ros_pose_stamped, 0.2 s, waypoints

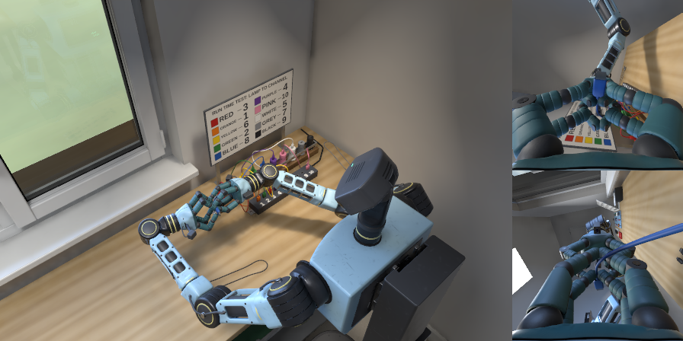R 527 147 254, 6 100 3, -16 4 -99, 0, tips 19 -3 132, 19 8 132, -19 7 131, -19 -8 131. L 504 148 258, -24 -97 1, -15 2 -99, 20, tips 19 18 109, 19 -18 109, -19 -18 109, -19 18 109. Base. Camera -267 610 1294, 55 -45 -70, -64 -77 -2
right_pose: {position: {x: 0.5266, y: 0.1465, z: 0.2539}, orientation: {x: -0.693, y: 0.078, z: 0.039, w: 0.716}}
right_gripper: {position: 0.0000}
right_thumb: {thumb_x: 0.0185, thumb_y: -0.0028, thumb_z: 0.1318}
right_index: {index_x: 0.0186, index_y: 0.0077, index_z: 0.1323}
right_middle: {middle_x: -0.0186, middle_y: 0.0070, middle_z: 0.1311}
right_ring: {ring_x: -0.0186, ring_y: -0.0083, ring_z: 0.1307}
left_pose: {position: {x: 0.5042, y: 0.1475, z: 0.2583}, orientation: {x: -0.034, y: -0.702, z: 0.698, w: 0.140}}
left_gripper: {position: 0.0196}
left_thumb: {thumb_x: 0.0186, thumb_y: 0.0178, thumb_z: 0.1092}
left_index: {index_x: 0.0186, index_y: -0.0180, index_z: 0.1088}
left_middle: {middle_x: -0.0186, middle_y: -0.0177, middle_z: 0.1091}
left_ring: {ring_x: -0.0186, ring_y: 0.0180, ring_z: 0.1091}
base: {forward: 0.0000, left: 0.0000, turn_left: 0.000}

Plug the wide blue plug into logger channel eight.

right_pose: {position: {x: 0.5495, y: 0.1354, z: 0.2455}, orientation: {x: -0.793, y: -0.001, z: -0.075, w: 0.605}}
right_gripper: {position: 0.0006}
right_thumb: {thumb_x: 0.0185, thumb_y: 0.0107, thumb_z: 0.1250}
right_index: {index_x: 0.0186, index_y: -0.0122, index_z: 0.1220}
right_middle: {middle_x: -0.0186, middle_y: -0.0104, middle_z: 0.1224}
right_ring: {ring_x: -0.0186, ring_y: 0.0078, ring_z: 0.1230}
left_pose: {position: {x: 0.5172, y: 0.2015, z: 0.2574}, orientation: {x: -0.034, y: -0.702, z: 0.697, w: 0.140}}
left_gripper: {position: 0.0203}
left_thumb: {thumb_x: 0.0186, thumb_y: 0.0179, thumb_z: 0.1093}
left_index: {index_x: 0.0186, index_y: -0.0180, index_z: 0.1093}
left_middle: {middle_x: -0.0186, middle_y: -0.0173, middle_z: 0.1092}
left_ring: {ring_x: -0.0186, ring_y: 0.0176, ring_z: 0.1092}
base: {forward: -0.0003, left: 0.0000, turn_left: 0.000}
